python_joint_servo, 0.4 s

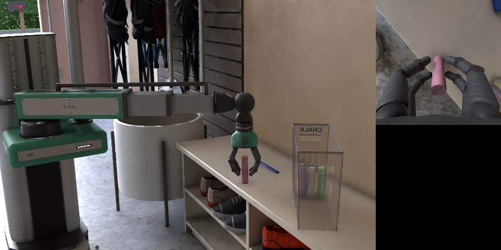R joints -56 131 131 0 -90 2, 460 618 48, 0 0 -100, 58 82 0, 28, tips 18 -22 147, 18 22 147, -18 22 147, -18 -22 147. Torso joints 419. Camera 1801 -251 632, -87 42 -25, 44 90 -3
arm.servo_j([-0.985, 0.131, 0.131, -0.001, -1.569, 0.032])
arm.gripper.move(0.028)
arm.move_thumb(0.018, -0.022, 0.147)
arm.move_index(0.018, 0.022, 0.147)
arm.move_middle(-0.018, 0.022, 0.147)
arm.move_ring(-0.018, -0.022, 0.147)
torso.move(0.419)

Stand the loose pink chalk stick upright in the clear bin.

arm.gripper.move(0.001)
arm.move_thumb(0.018, -0.007, 0.146)
arm.move_index(0.018, 0.007, 0.141)
arm.move_middle(-0.018, 0.012, 0.146)
arm.move_ring(-0.018, -0.007, 0.142)
